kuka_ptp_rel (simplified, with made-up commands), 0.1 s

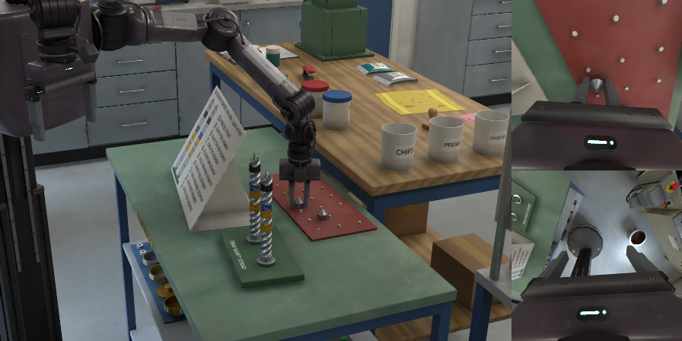R joints -20 142 48 117 -77 49 154, 396 -199 468, 0 0 -100, 0 -100 0, 110. L joints 78 65 -122 63 -48 13 38, 432 550 26, 0 0 -100, 83 55 0, 27. Torso joints 828. Base. Camera 1398 -1026 924, -53 75 -40, 82 58 0

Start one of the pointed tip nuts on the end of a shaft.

R: PTP_REL {A1 0.04, A2 -0.06, A3 -0.01, A4 0.06, A5 -0.01, A6 -0.01, A7 0.00}
L: PTP_REL {A1 1.09, A2 0.71, A3 0.16, A4 0.89, A5 -1.09, A6 -0.41, A7 -0.30}
L: GRIP(0.0)
